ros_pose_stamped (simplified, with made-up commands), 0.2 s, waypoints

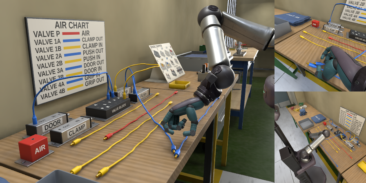R 381 416 47, -6 48 -87, 99 14 1, 14, tips 17 27 107, 17 68 107, 6 43 74, -10 40 66, -21 39 60. Base. Camera 167 1091 366, 45 -86 -24, -89 -46 -2
pose: {position: {x: 0.3809, y: 0.4164, z: 0.0471}, orientation: {x: -0.635, y: -0.731, z: -0.167, w: 0.187}}
gripper: {position: 0.0140}
thumb: {thumb_x: 0.0174, thumb_y: 0.0265, thumb_z: 0.1068}
index: {index_x: 0.0172, index_y: 0.0680, index_z: 0.1074}
middle: {middle_x: 0.0062, middle_y: 0.0432, middle_z: 0.0743}
ring: {ring_x: -0.0096, ring_y: 0.0401, ring_z: 0.0661}
little: {little_x: -0.0210, little_y: 0.0392, little_z: 0.0601}
base: {forward: 0.0000, left: 0.0000, turn_left: 0.000}

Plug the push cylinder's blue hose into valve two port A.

pose: {position: {x: 0.3804, y: 0.4199, z: 0.0423}, orientation: {x: -0.635, y: -0.731, z: -0.167, w: 0.187}}
gripper: {position: 0.0142}
thumb: {thumb_x: 0.0173, thumb_y: 0.0259, thumb_z: 0.1068}
index: {index_x: 0.0172, index_y: 0.0680, index_z: 0.1073}
middle: {middle_x: 0.0062, middle_y: 0.0432, middle_z: 0.0745}
ring: {ring_x: -0.0097, ring_y: 0.0405, ring_z: 0.0656}
little: {little_x: -0.0204, little_y: 0.0391, little_z: 0.0606}
base: {forward: 0.0002, left: 0.0001, turn_left: 0.000}
